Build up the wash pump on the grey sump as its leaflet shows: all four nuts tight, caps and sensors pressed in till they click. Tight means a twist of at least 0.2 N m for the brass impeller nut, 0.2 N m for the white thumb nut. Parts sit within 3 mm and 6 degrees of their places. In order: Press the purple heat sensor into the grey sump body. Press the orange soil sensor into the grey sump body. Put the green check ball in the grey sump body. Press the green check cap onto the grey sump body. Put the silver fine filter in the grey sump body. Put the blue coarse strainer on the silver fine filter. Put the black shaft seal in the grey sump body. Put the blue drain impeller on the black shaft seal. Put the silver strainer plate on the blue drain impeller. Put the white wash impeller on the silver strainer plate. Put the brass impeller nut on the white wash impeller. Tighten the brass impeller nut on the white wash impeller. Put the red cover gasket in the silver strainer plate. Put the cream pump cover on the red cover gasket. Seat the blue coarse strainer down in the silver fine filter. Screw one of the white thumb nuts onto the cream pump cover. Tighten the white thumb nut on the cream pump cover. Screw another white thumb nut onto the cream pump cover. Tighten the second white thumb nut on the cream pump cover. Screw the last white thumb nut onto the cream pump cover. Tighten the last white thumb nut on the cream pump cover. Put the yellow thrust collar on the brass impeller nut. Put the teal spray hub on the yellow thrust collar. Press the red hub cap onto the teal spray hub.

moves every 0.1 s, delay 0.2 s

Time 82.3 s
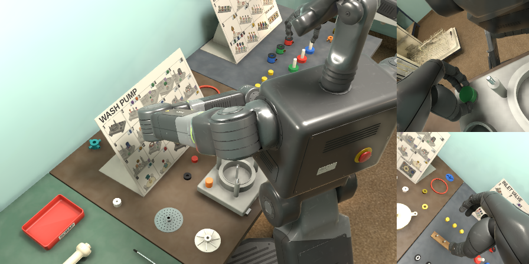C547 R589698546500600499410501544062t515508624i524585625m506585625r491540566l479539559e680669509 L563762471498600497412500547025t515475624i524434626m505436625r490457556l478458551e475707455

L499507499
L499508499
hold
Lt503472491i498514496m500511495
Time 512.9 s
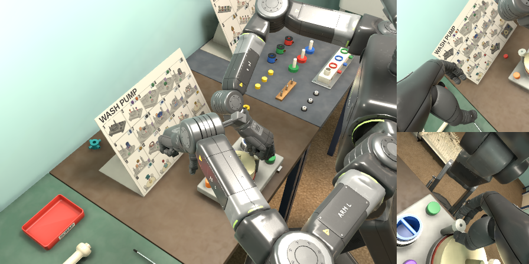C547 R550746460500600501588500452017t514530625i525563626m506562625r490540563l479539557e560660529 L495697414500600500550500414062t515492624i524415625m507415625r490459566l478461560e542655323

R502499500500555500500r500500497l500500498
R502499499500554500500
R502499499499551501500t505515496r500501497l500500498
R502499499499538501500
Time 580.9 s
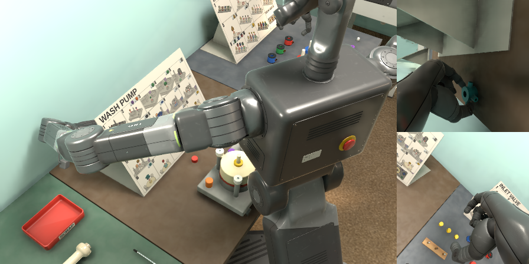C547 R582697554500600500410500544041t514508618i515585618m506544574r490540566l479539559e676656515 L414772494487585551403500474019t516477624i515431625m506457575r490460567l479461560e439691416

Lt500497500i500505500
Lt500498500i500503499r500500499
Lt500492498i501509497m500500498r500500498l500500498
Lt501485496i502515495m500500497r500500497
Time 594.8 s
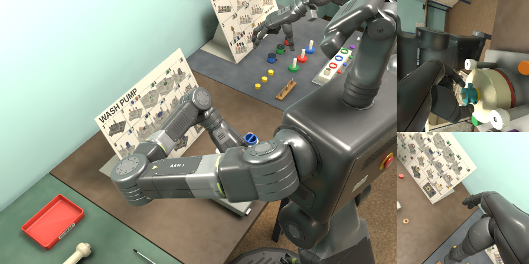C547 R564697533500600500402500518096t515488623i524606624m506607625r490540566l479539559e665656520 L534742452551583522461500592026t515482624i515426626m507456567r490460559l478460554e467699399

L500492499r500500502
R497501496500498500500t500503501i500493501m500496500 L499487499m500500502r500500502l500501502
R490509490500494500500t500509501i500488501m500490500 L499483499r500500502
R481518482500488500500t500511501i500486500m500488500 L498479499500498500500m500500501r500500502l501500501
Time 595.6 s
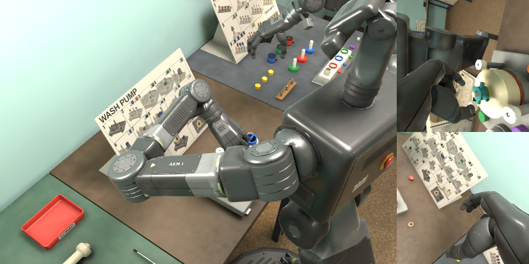C547 R556706526500600500400500499074t515501624i524588625m506592625r490540566l479539559e656657525 L532731452548584525454499589026t515482624i515425626m506457574r490460565l479461559e464694396

R467532470500479501500t500512500i500495500m500488500 L468479498494458505500e489479456
R468531470500479501500t500504500i500497500m500495500 L469480499493457504500e492478457
R467532471500479501500t500503500m500496500 L468481500491457503500
R467532472500480501500t500499500i501500500m500499500 L468481500491458502500
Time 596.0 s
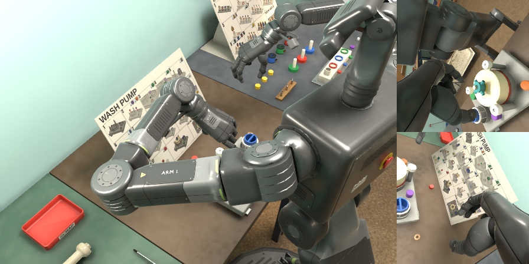C547 R542720514500600500405500470045t515516624i524576625m506577625r490540566l479539559e638661531 L519722452523590537415500553040t515491624i515415626m506457574r490460566l479461559e459685378

R468533471500480500500t500504500i500498500m500497500 L467481501491457501500
R468532471500480500500t500503500i500499500m500499500 L467481501491457500500
R468532471500479501500t500505500i499497500m500498500 L467481501491457498500
R468532471500479501500t500501500i500501500m500501500e449525490 L466480502491457497500
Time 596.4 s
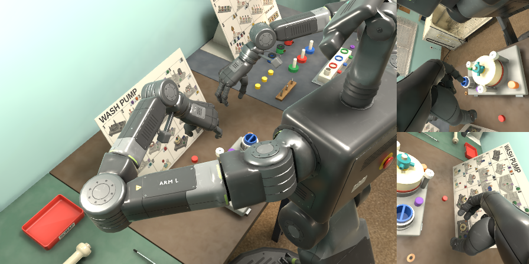C547 R529733503501600500417501444042t515518625i524574625m506574625r490540566l479539559e619670532 L504715452499595532400500495040t515491624i515415626m506457574r490460566l479461559e459678366

R469532472501479501500i500501500e450524486 L466481502492457496500
R468532472501479501500m500501500e449526481 L465481502492456495500
R469533472500479500500e451527476 L465481502493456493500
R471530474500481500500 L466481502495457493500
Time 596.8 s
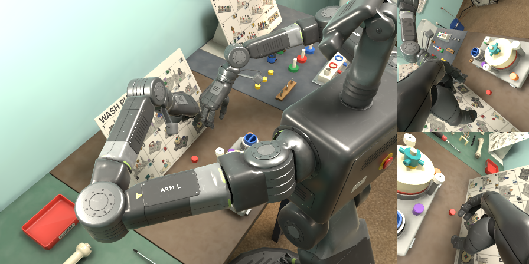C547 R515747491500600500438500422040t515520625i524574625m506575625r490540566l479539559e598681526 L489708453489598515421500438040t515491624i515415626m506457574r490460566l479461559e460672358

R475527477500483501500 L466481502496457492500
R481523482500487501500 L468483502497461492500
R488521488500491501500 L473485501498466493500
R494517494 L481488501499475495500
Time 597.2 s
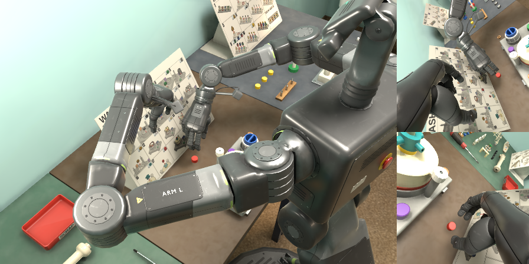C547 R503759481500600500460500408040t515520625i524574625m506575625r490540566l479539559e581690515 L475701453495600502470501405040t515491624i515415626m506457574r490460566l479461559e460669354

R499509499 L491493501500486498500
Le500496500
R501499500501500500500
hold
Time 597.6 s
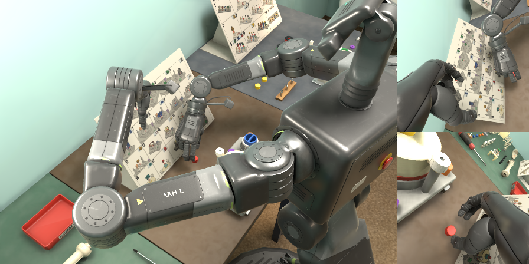C547 R500765479500600500465500406040t515520625i524574625m506575625r490540566l479539559e578694511 L468698453501600500500500400040t515491624i515415626m506457574r490460566l479461559e460667354

hold
hold
hold
R502498500 L503499500
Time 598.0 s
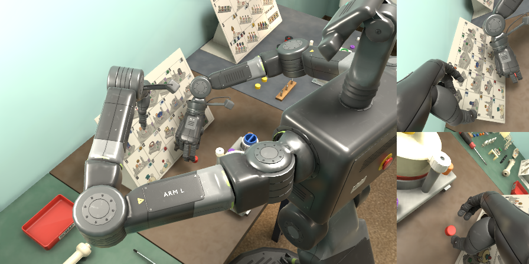C547 R500765478500600501466501406040t515520625i524574625m506575625r490540566l479539559e578694511 L468698453500600500500500400040t515491624i515415626m506457574r490460566l479461559e461667354

L504499500
hold
hold
R501500500t500501500
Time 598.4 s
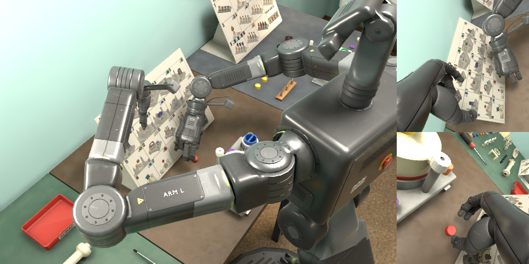C547 R501765479500600501465501406040t515520625i524574625m506575625r490540566l479539559e578693511 L468698453500600500500500400040t515491624i515415626m506457574r490460566l479461559e460667354

R502509501t500502500i500499500
R504519502499500501500t500508498i500496499m500496499r500500499l500500499e499510494
R504522502t500502500i500498500m500498500r500500501l500500501
R502517501t500504500i500498500m500498500r500501500l500501500
R501509500t501512497i499494499m500495498r500501498l500501498
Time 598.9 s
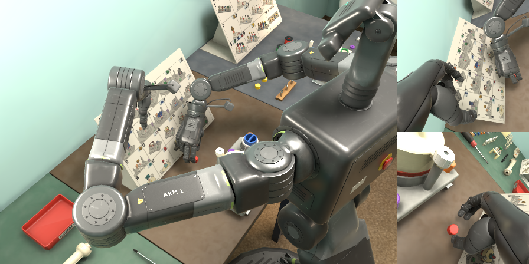C547 R501770479500600500466500406033t515524624i524572625m506573625r490540565l479539559e578697510 L468698453500600500500500400040t515491624i515415626m506457574r490460566l479461559e461667354

Rt500501500i500499500m500499500r499500500l501500500
Rt499495501m500500501r500499501l500499501
Rt499496502i501500501m500500502
Rt500502501i500497501m500496501
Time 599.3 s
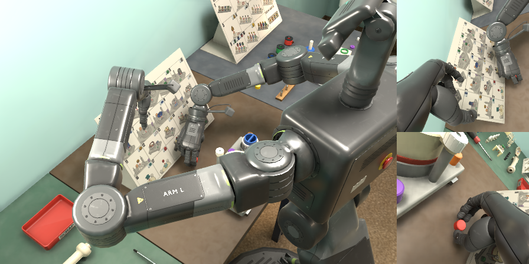C547 R501774479500600500466500406025t516529623i523569625m506570624r490540565l479539559e578698509 L468698453500600500500500400040t515491624i515415626m506457574r490460566l479461559e461667353

R501499500t500504500i500496500m500495500
Rt500505500i500494500m500494500
Rt500505500i500494500m500494500
Rt500504500i500495500m500494500
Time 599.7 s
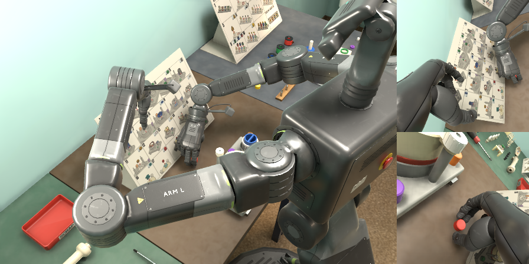C547 R501774479500600500465500406024t515528625i524567626m506567626r490540566l478539560e578698509 L468698453500600500500500400040t515491624i515415626m506457574r490460566l479461559e461667353

Rt500505500i500494500m500494500
Rt500505498i500497499m500497498
Rt501515495i499493497m500494496r500501498l501501498
Rt502525491i498490496m499490495r500500497
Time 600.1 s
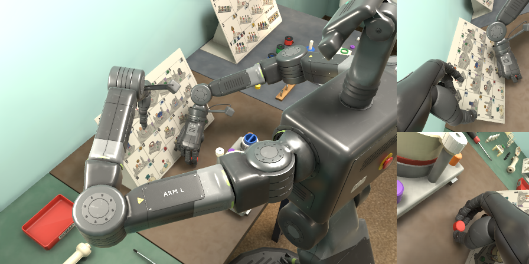C547 R501774479500600500465500406016t515530625i524561626m506561626r490540566l478539560e578698509 L468698453500600500500500400040t515491624i515415626m506457574r490460566l479461559e461667353

Rt503526490i498488496m499489495r500500497l501500497
Rr500500497l501500497
Ri497487496m500488495r500500497
R501496500i497486495r500500497l500500498
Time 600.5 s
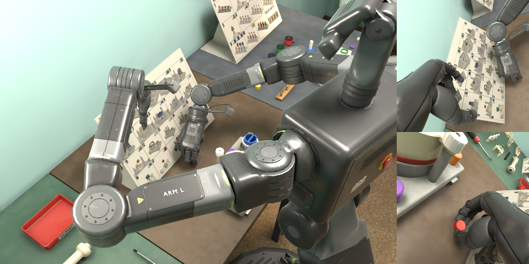C547 R501774479500600500466500406013t515533624i525561625m506561625r490540563l479539557e578698509 L468698453500600500500500400040t515491624i515415626m506457574r490460566l479461559e461667353

R501494500r500500497l500500498
R501490500
R502487500r500501497l500501498
R502485500
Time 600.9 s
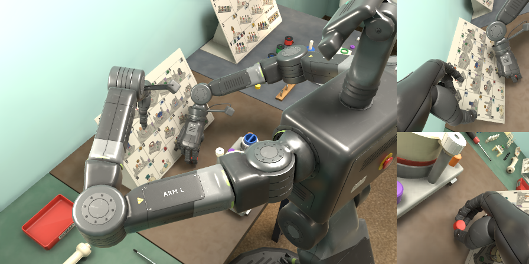C547 R501773479500600500465500406013t515533624i524561626m506561625r491540560l479539554e578697509 L468698453500600500500500400040t515491624i515415626m506457574r490460566l479461559e461667353

R502485500
R501490500r499501499l500501499
R501495500
hold
